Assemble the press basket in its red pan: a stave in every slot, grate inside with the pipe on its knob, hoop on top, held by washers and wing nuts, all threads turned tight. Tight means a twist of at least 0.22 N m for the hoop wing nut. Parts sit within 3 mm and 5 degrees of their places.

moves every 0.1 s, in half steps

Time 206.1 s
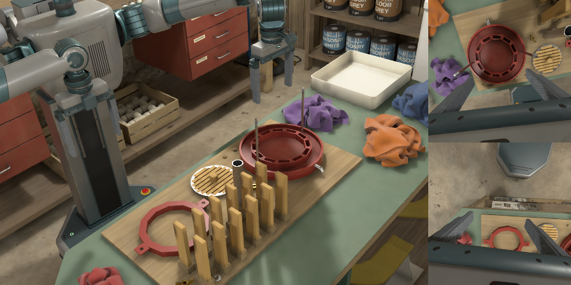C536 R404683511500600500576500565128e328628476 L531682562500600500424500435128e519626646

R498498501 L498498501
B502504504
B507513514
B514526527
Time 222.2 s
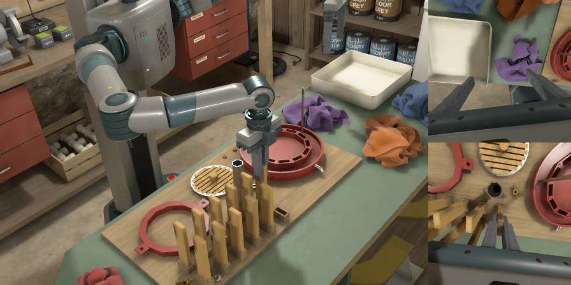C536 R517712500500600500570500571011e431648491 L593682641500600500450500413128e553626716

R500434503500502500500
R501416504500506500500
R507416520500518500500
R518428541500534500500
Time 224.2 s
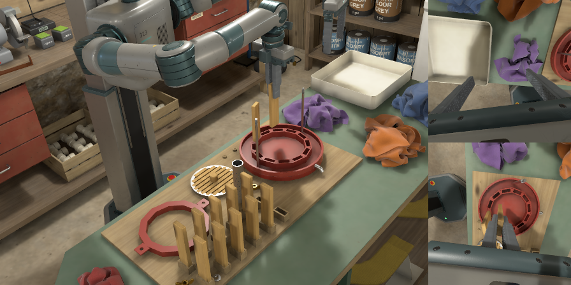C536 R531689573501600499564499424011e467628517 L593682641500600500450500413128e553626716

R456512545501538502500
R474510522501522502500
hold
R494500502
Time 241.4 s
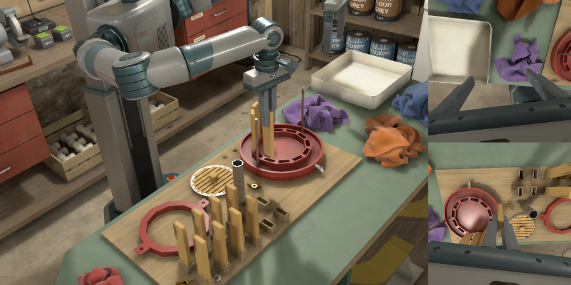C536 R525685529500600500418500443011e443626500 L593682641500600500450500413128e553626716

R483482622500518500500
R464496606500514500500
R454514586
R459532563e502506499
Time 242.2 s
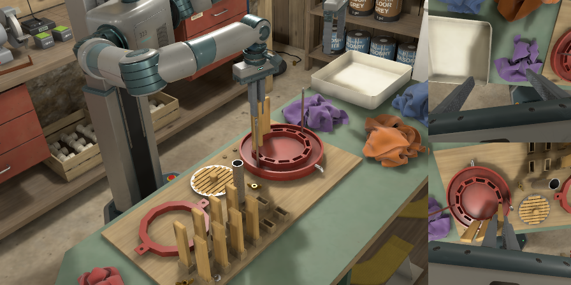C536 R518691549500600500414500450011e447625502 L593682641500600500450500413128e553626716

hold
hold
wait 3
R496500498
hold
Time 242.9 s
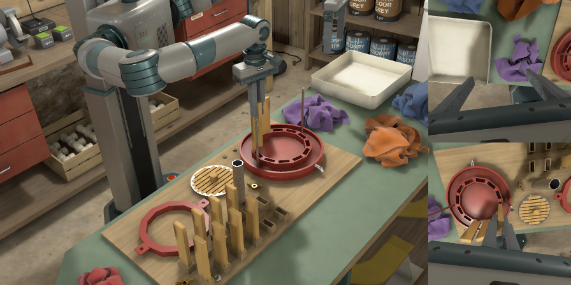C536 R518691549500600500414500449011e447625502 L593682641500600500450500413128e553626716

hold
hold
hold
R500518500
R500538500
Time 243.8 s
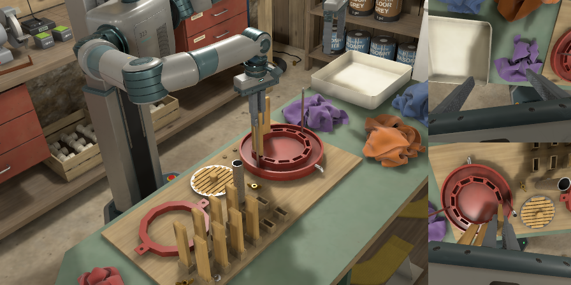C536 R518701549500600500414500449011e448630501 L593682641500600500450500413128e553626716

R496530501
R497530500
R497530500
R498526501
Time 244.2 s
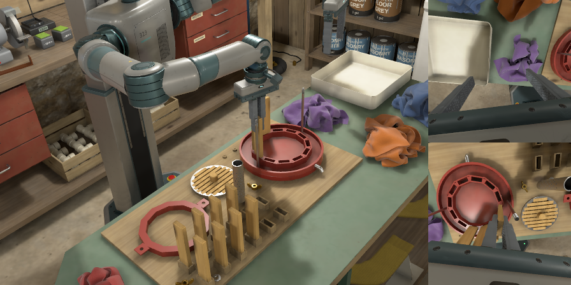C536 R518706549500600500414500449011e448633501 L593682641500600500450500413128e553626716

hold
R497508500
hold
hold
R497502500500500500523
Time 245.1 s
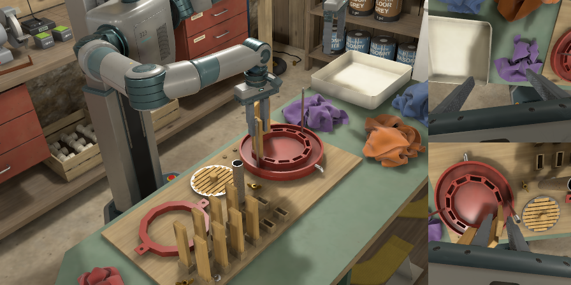C536 R518708549500600500414500449034e448635501 L593682641500600500450500413128e553626716

R497466500
R498436497
R496406495
R495386484
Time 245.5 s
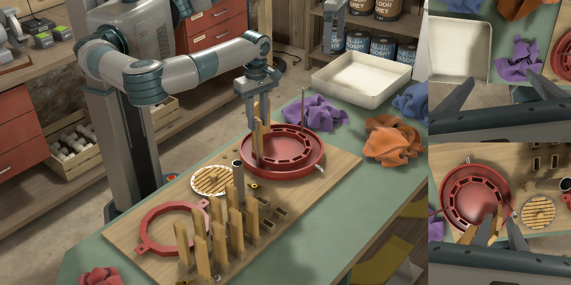C536 R518700549500600500414500449034e447631501 L593682641500600500450500413128e553626716

R494380465500498500500e480442503
R490396436500494500500e464452492
R487418405500490500500
R484446380500488500500
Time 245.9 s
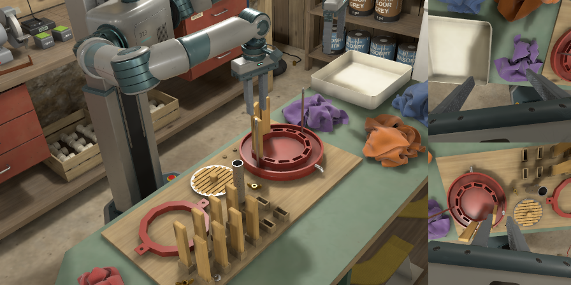C536 R517683541500600500415500447034e442622500 L593682641500600500450500413128e554626716

R482468364500486500500
R480486358500486500500
R480496355499486498500
R479504354499486498500
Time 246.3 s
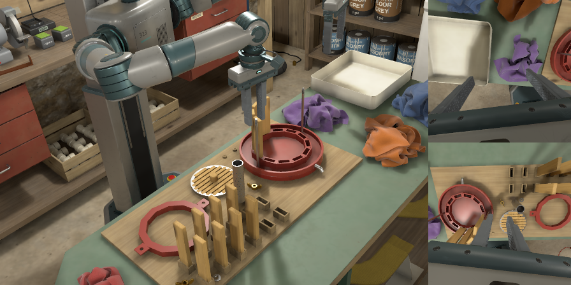C536 R515679518500600501419500441034e433624495 L593682641500600500450500413128e554626716

R480512355497488500500
R480520355497488500500
R481526360497486500500
R481534360497486500500
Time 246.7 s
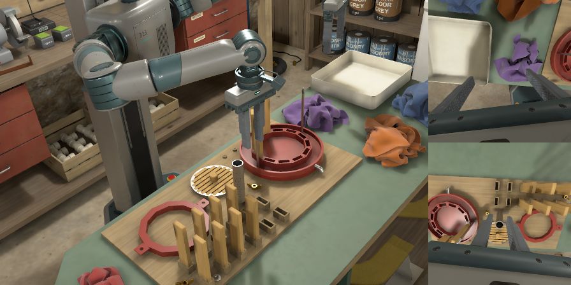C536 R512682495500600501424500435034e427628491 L593682641500600500450500413128e553626716

R480542363498486501500e495526494
R482556371497488500500e498530494
R484578385499490498500e505540494
R488596410e507550492
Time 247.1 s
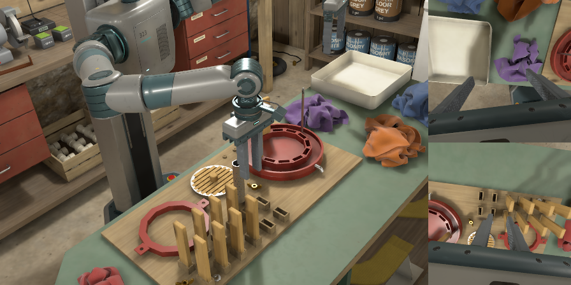C536 R509690474500600501429500430034e425633490 L593682641500600500450500413128e553626716

R492612439e508554494
R495610466
R498594487497500500500
R498564497
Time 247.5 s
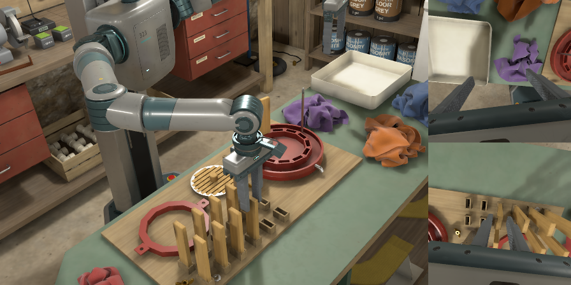C536 R508708466500600501430501429034e425641489 L593682641500600500450500413128e553626716

R498534501
hold
hold
hold
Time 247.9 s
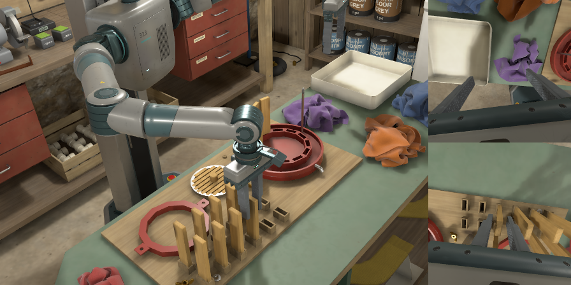C536 R508712466500600500430500429034e425643489 L593682641500600500450500413128e553626716

hold
hold
R500498503
hold
R499496506
R498496504
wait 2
R498498501
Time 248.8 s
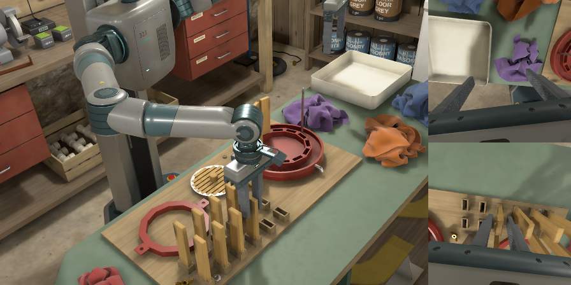C536 R508712466500600500430500429034e425643489 L593682641500600500450500413128e553626716

R498498501500500500466
hold
hold
hold
R498494501
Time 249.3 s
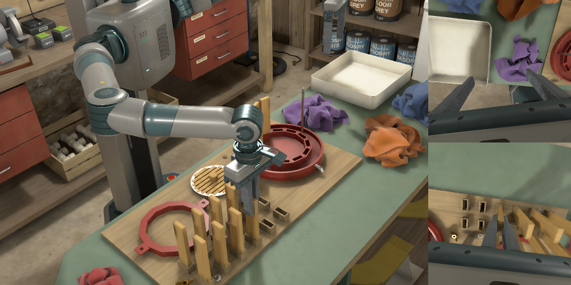C536 R508712466500600500430500429011e425643489 L593682641500600500450500413128e553626716

R498470501
R500442503
R500418507500498500500
R502412516500496500500
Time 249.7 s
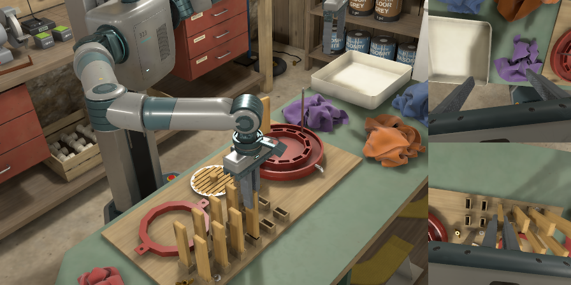C536 R508704466500600500430500429011e425640489 L593682641500600500450500413128e553626716

R514422542500490500500
R528440571500484500500
R543460602500478500500
R552474624500476500500
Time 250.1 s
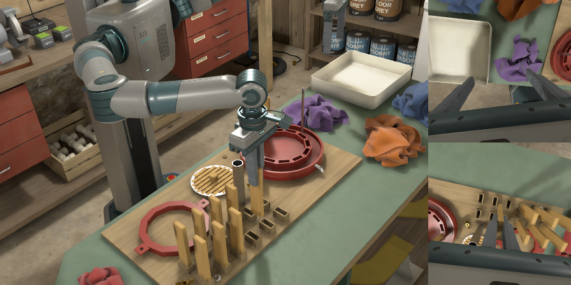C536 R513695477500600500436500423011e428635490 L593682641500600500450500413128e553626716

R554484634500474500500
R556488640500472500500
R556490640501472502500e568488534
R558490642503472500500
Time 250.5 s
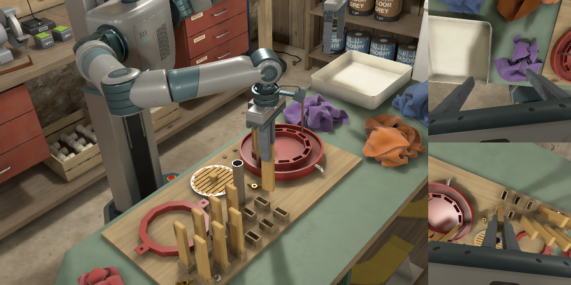C536 R523693499500600499449499414011e436633494 L593682641500600500450500413128e553626716

R556490640503474500500
R556490640502474499500
R555490641500474500500
R553490642500472500500
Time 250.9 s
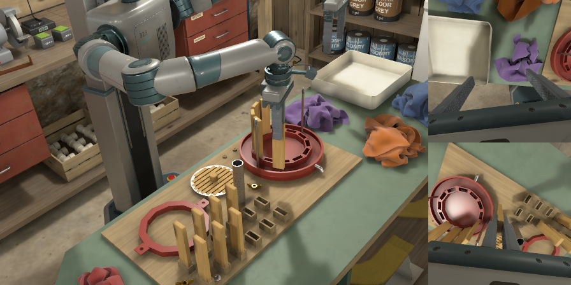C536 R532692522500600500462500408011e448631501 L593682641500600500450500413128e553626716

R549490643500472500500
R543490645502472499500
R536492645502474499500
R527492647502474499500e568486564
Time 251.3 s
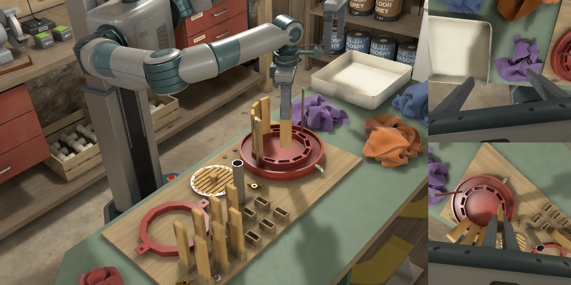C536 R539690545500600500476500403011e460630510 L593682641500600500450500413128e553626716

R512492648502474499500e560488560
R501490649500472500500
R486492645500472500500
R476496635500474500500
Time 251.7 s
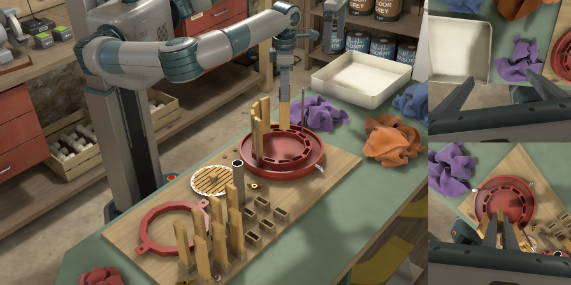C536 R540689568500600499492499400011e469627520 L593682641500600500450500413128e553626716

R473504612502480499500
R476510582502484499500
R484510549
hold
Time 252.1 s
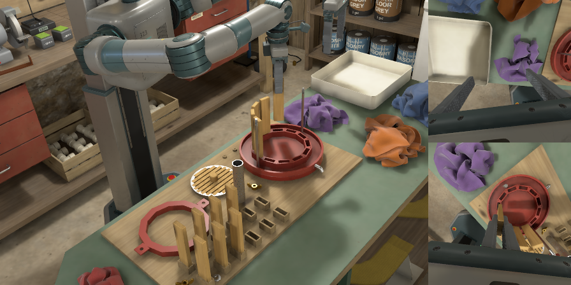C536 R537691582500600500500500400011e473627525 L593682641500600500450500413128e553626716

hold
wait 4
R496500498
hold
hold
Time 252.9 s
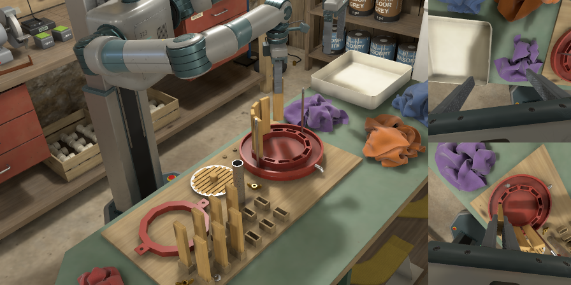C536 R537691582500600500500500400011e473627525 L593682641500600500450500413128e553626716

hold
hold
R497506500
R497516500
R496530501
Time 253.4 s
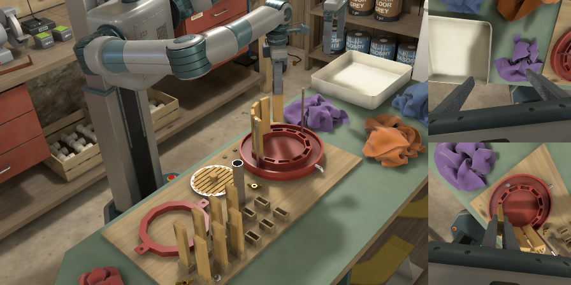C536 R537693582500600500500500400011e473628525 L593682641500600500450500413128e553626716

R497538500
R497536500
R497530500
R497528500
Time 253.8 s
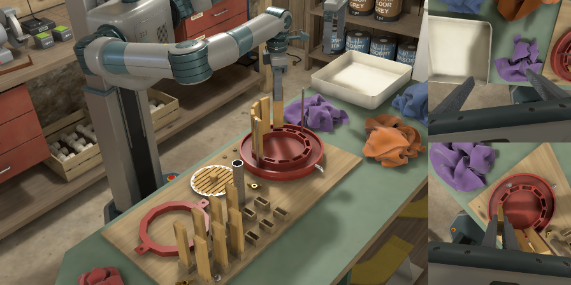C536 R537699582500600500500500400011e474631524 L593682641500600500450500413128e553626716

R496528498
R496528498
R497526500
R497518500
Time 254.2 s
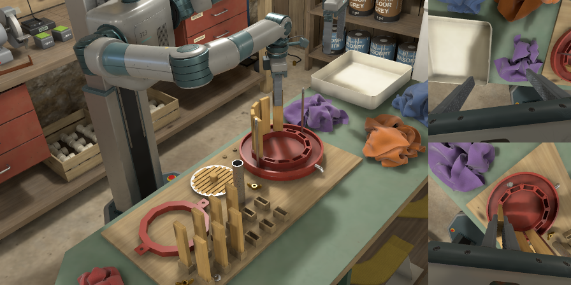C536 R537704582500600500500500400011e474634524 L593682641500600500450500413128e553626716

hold
hold
hold
R497498500500500500523
hold
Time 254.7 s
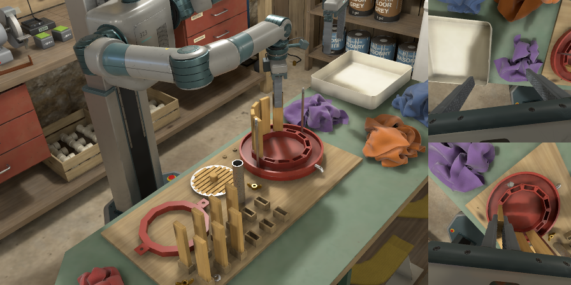C536 R537704582500600500500500400020e474635524 L593682641500600500450500413128e553626716

hold
hold
R497494500
R497478500
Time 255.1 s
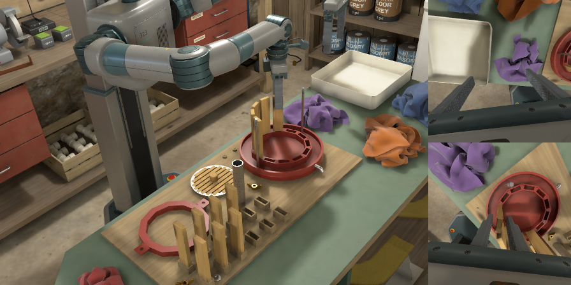C536 R537704582500600500500500400034e474635524 L593682641500600500450500413128e553626716

R496456498
R494432492
R489418481
R477418452
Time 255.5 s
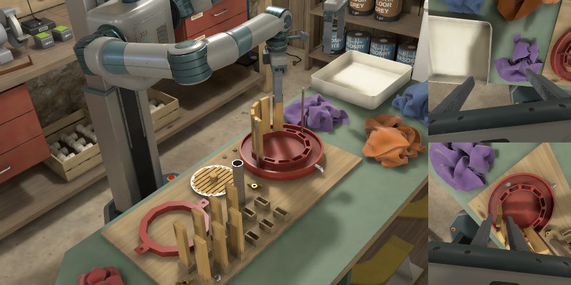C536 R536696581500600500500500400034e473630524 L593682641500600500450500413128e553626716

R466428423500504500500
R456448393500512500500
R450464378500522500500
R445474369501530502500
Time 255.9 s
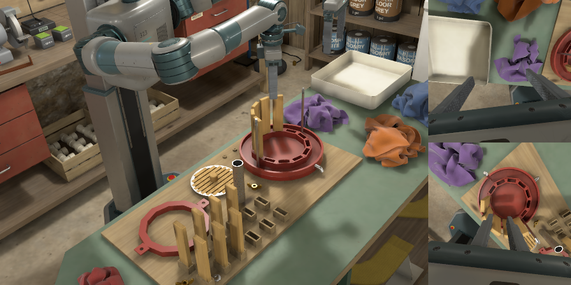C536 R531687567501600500495500400034e463626515 L593682641500600500450500413128e553626716

R444480367501534502500e412494428
R444484367500534500500
R444488367500536500500
R444492367498534501500
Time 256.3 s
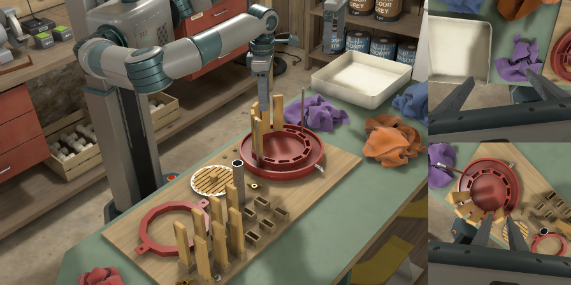C536 R522684546501600500477501403034e448625503 L593682641500600500450500413128e553626716

R446494366498536501500
R444500364498534501500
R446504366500534500500
R444508367500534500500
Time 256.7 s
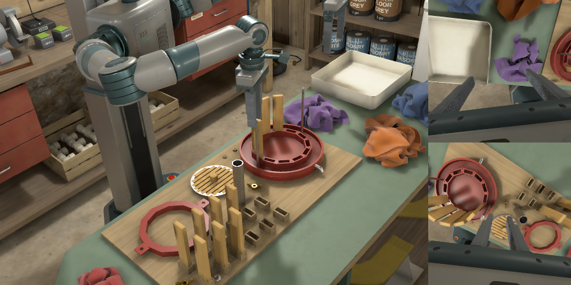C536 R514684524500600500458500409034e434627495 L593682641500600500450500413128e553626716

R444512367500536500500e426512468
R444514367498536501500e430512472
R444518367498536501500
R445522369498534501500
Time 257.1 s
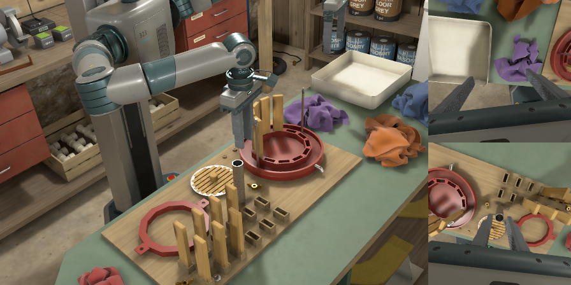C536 R505686503500600501441501419034e422629489 L593682641500600500450500413128e553626716

R448534372500532500500
R453552386499522498500
R461574404497514500500
R471594434
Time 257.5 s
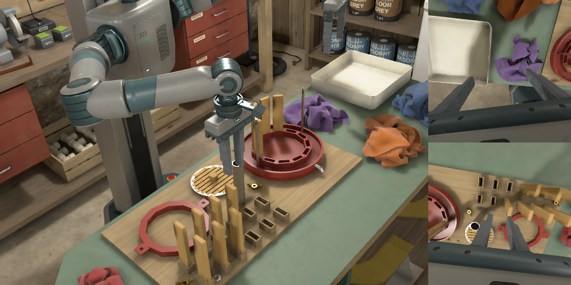C536 R498694484500600501430501428034e413635486 L593682641500600500450500413128e553626716

R482604459
R490596480
R494578492
R497546500
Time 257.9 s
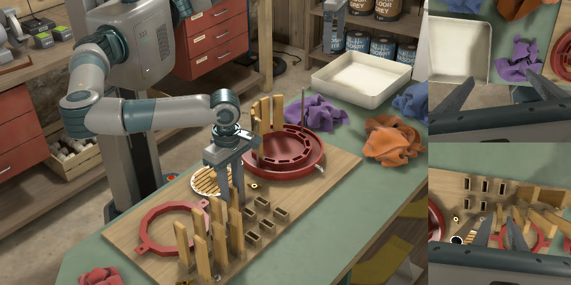C536 R496709478500600500430500429034e410642485 L593682641500600500450500413128e553626716

hold
hold
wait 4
R500498503
R501498504
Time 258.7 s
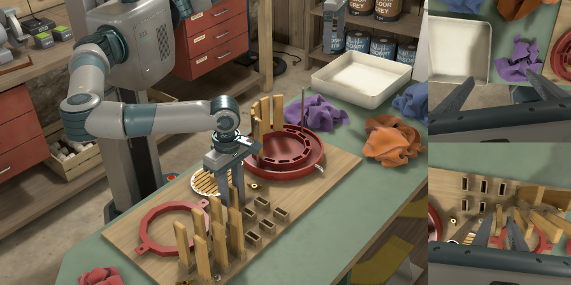C536 R496712478500600500430500429034e410643485 L593682641500600500450500413128e553626716

hold
hold
hold
hold
R498498501500500500466
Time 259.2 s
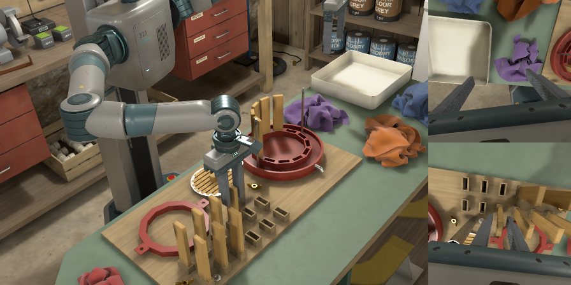C536 R496712478500600500430500429034e410643485 L593682641500600500450500413128e553626716

hold
hold
hold
R498484501
R497460502e507480502
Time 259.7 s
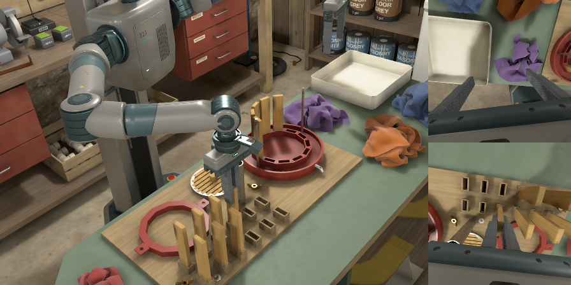C536 R496712478500600500430500429011e411643485 L593682641500600500450500413128e553626716

R500432503e508470504
R499414506500498500500e509460506
R510416520
R525430541500496500500
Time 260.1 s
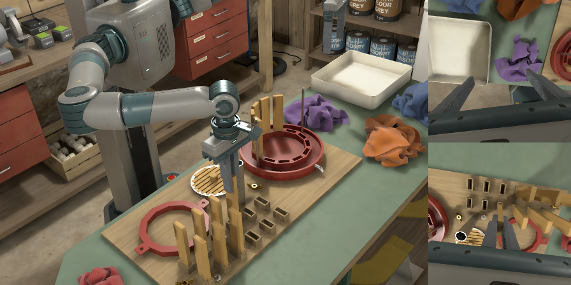C536 R496701479500600500430500429011e411638485 L593682641500600500450500413128e554626716

R544448567500494500500
R561466589500492500500
R573476608500492500500
R577484617500490500500
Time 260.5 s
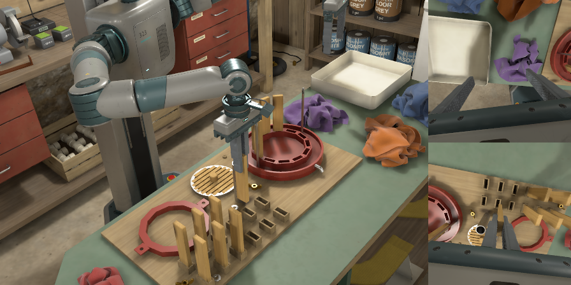C536 R505694491500600500433500426011e420634488 L593682641500600500450500413128e554626716

R576488620502490499500e592486534
R576490620502490499500e594482540
R575490621502492499500e595484544
R572490624502492499500
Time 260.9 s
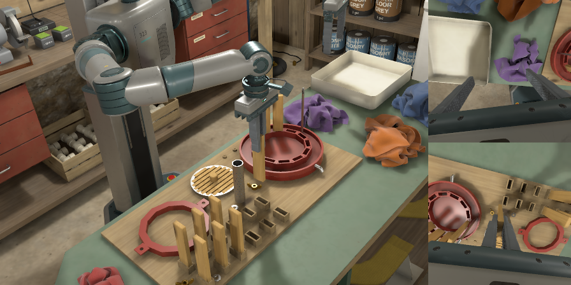C536 R518693510500600500437500423011e434631493 L593682641500600500450500413128e554626716

R568490626500490500500
R566490626500490500500
R562490628500490500500
R559492630502492499500
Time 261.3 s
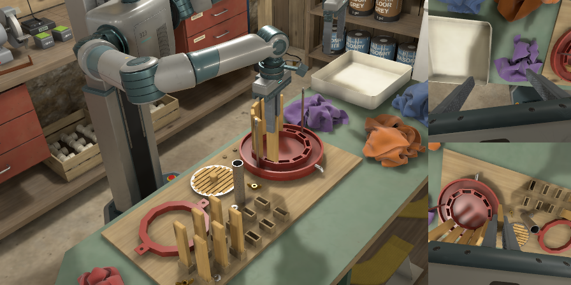C536 R529691530500600500441500420011e449629502 L593682641500600500450500413128e553626716

R555492631502490499500
R550492632502490499500
R549490633500490500500
R547490634499492498500
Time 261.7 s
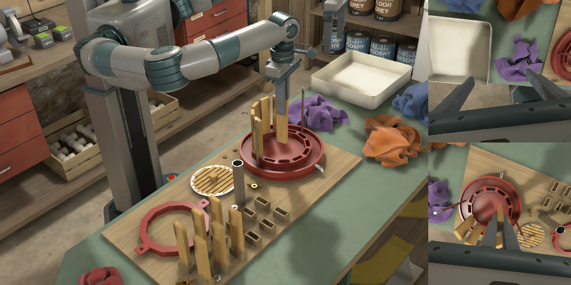C536 R538690551500600500445500416011e462628512 L593682641500600500450500413128e553626716

R546492633499492498500
R542494628500492497500
R535500611502492499500
R527508587502494499500
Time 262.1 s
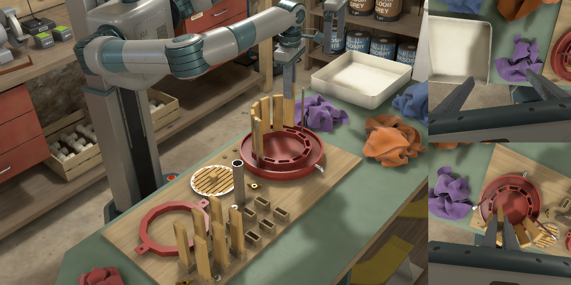C536 R546690572500600500449500414011e474627526 L593682641500600500450500413128e553626716

R518510559
R508508531
hold
hold
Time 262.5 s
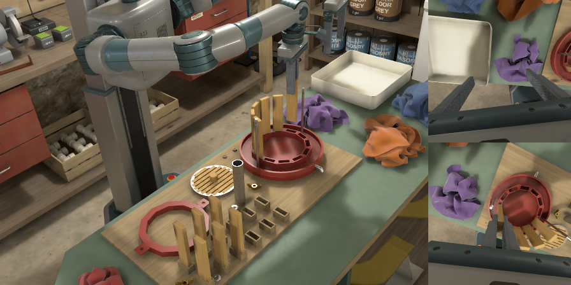C536 R548691579500600500450500413011e478628531 L593682641500600500450500413128e553626716

hold
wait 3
R496498498
hold
hold
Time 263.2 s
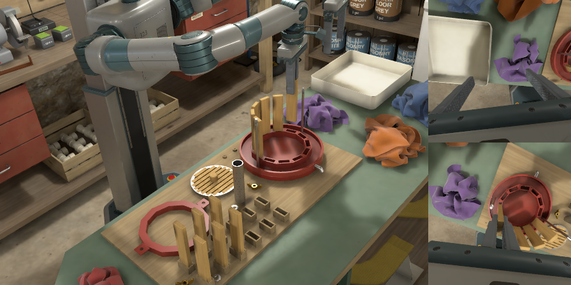C536 R548691579500600500450500413011e478628530 L593682641500600500450500413128e553626716

R496518498500498500500
R496538498e504518499
R493552498
R496552498
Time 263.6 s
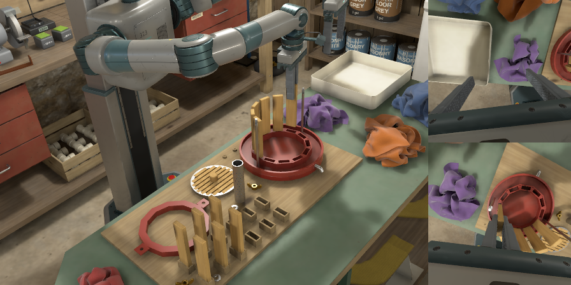C536 R548697579500600500451500413011e478630530 L593682641500600500450500413128e553626716

R497542500
R497532500
R497528500
R497528500
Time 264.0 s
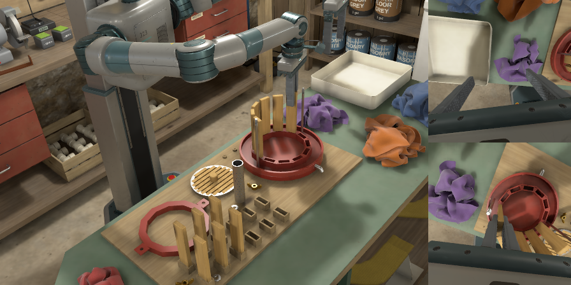C536 R548703579500600500451500413011e478633529 L593682641500600500450500413128e553626716

R496530498
R494526499
R494516499
hold
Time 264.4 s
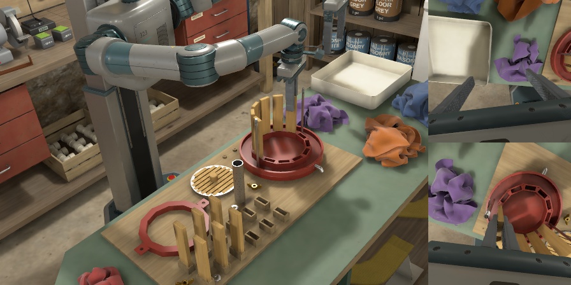C536 R548707579500600500451500413011e478636529 L593682641500600500450500413128e553626716

R497500500
hold
hold
R497498500500500500523
hold
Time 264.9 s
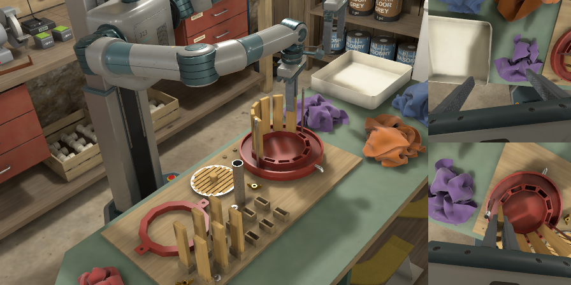C536 R548707579500600500451500413023e478636529 L593682641500600500450500413128e553626716

hold
hold
R497488500
R497468500
